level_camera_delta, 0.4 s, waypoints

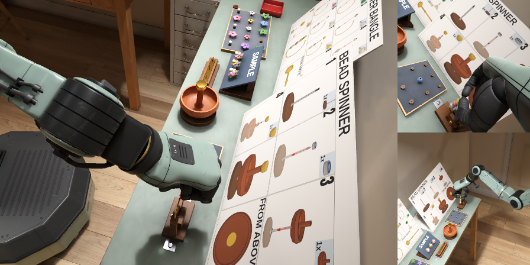R 16 494 250, 0 100 0, 99 0 16, 0, tips 23 44 128, 25 68 131, 8 54 84, -13 50 75. Camera 598, 6 80 60, 100 -8 0

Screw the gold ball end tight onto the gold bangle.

R500500501500500500503t492498500i507503499m500500500r500500500
